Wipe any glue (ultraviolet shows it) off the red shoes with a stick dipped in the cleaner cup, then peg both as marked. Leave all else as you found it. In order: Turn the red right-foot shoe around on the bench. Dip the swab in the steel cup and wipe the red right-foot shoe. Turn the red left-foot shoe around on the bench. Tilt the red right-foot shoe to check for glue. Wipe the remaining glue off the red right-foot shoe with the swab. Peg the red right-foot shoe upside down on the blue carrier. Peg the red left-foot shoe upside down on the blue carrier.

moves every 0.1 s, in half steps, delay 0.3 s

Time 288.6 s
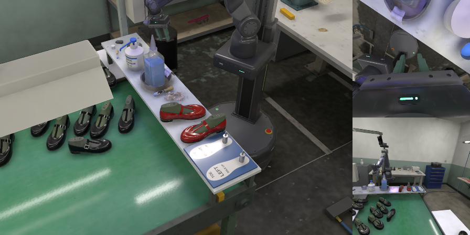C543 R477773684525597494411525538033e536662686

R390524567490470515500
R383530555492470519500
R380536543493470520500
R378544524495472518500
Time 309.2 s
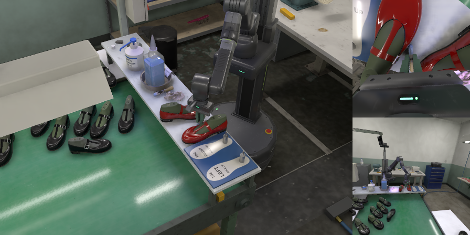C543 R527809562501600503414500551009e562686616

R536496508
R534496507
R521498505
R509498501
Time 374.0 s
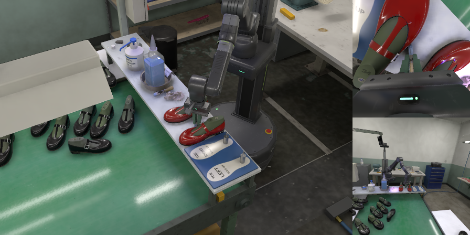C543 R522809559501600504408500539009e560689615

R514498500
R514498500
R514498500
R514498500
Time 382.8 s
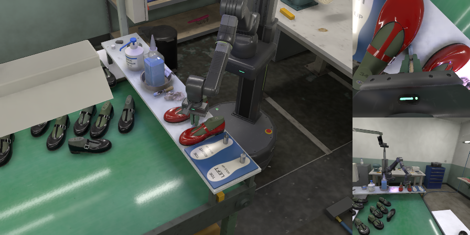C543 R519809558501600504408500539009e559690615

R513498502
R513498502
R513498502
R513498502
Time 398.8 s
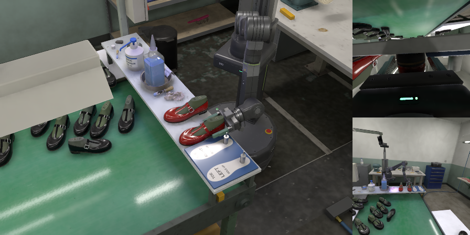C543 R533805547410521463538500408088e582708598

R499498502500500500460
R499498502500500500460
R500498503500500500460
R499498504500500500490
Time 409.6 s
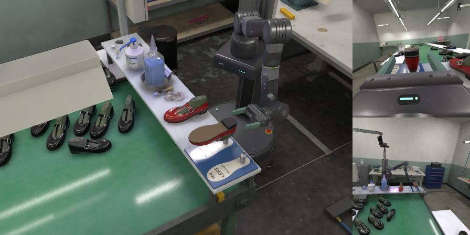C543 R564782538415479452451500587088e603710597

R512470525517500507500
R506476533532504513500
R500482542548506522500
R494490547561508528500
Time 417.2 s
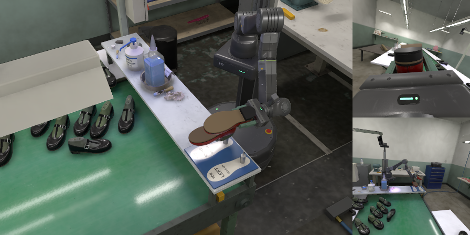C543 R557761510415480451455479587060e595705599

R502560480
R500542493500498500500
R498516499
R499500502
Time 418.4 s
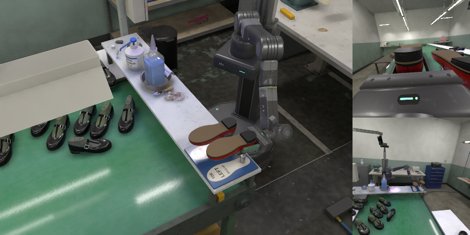C543 R559780499415479452451499587060e597728591

R500514503
R498516503
R499516502
R499516502
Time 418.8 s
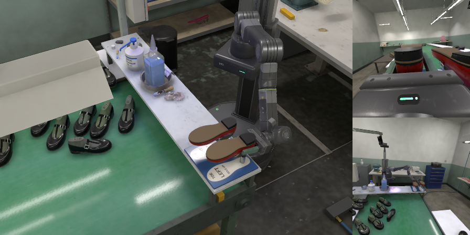C543 R559784500415479452451499587060e597730590

R499510502
hold
hold
R499498502500500500528
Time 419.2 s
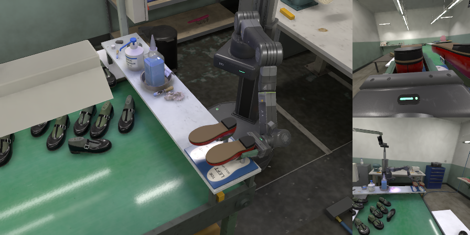C543 R559787500415479452451499587060e597734589

hold
hold
hold
R499498504
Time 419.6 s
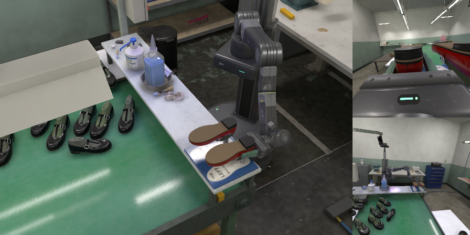C543 R559788499415479452451499587060e597734589

R499498504
R505496506
R518498513
R536496522
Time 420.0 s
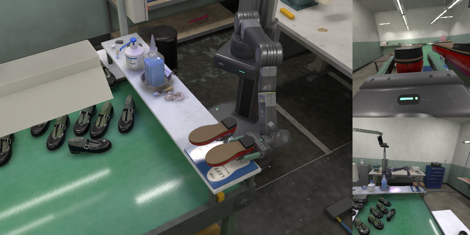C543 R559788500415479452451499587088e597734589

R553494532
R564486540
R566480542
R558476536
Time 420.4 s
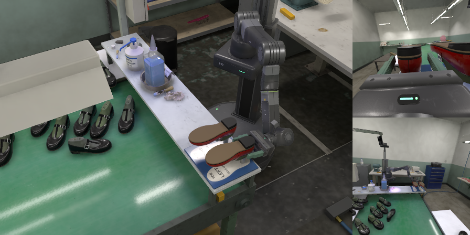C543 R566787503415479452451499587088e602731590

R540480526
R523486516
hold
hold
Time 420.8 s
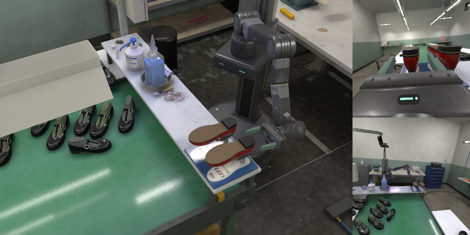C543 R578783511415479452451499587088e611725593

hold
R500496503
hold
R500496503
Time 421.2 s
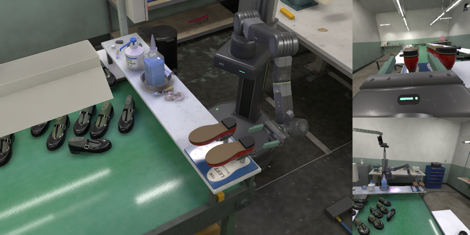C543 R579783511415479452451499587088e611724594

hold
hold
hold
hold
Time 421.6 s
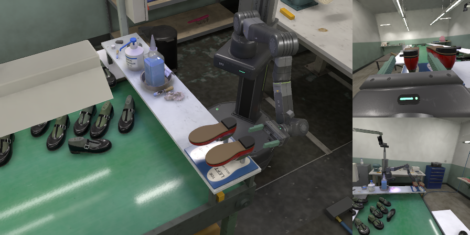C543 R579782511415479452451499587088e611724594

hold
hold
hold
hold
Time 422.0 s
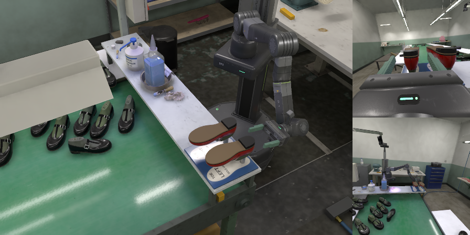C543 R579782511415479452451499587088e611724594

hold
hold
hold
hold
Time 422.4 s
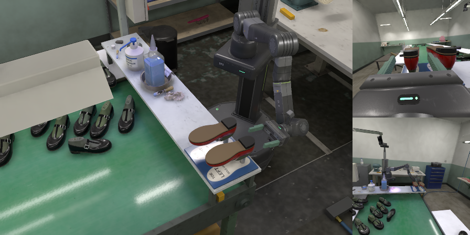C543 R579782511415479452451499587088e611724594

hold
hold
hold
hold
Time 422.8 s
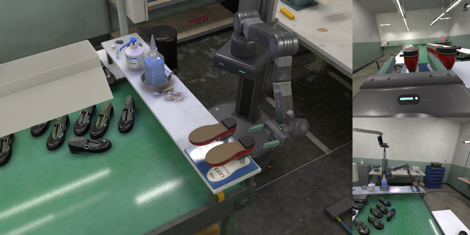C543 R579782511415479452451499587088e611724594

done
